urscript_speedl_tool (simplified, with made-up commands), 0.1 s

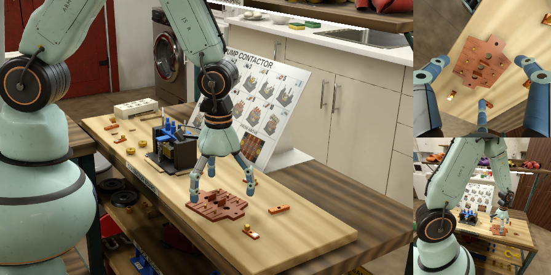R 28 514 982, 1 100 1, 74 -2 68, 127, tips 0 -72 147, 62 36 147, -62 36 147. Base. Camera 589, 0 37 93, 100 0 0

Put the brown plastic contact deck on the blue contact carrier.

speedl(in_tool([0.010, 0.000, 0.065, 0.04, 0.01, 0.00]), a=5)
rq_move(26)
set_thumb([0.000, 0.000, 0.000])
set_index([0.000, 0.000, 0.000])
set_middle([0.000, 0.000, 0.000])
set_base([0.000, 0.000, 0.00])
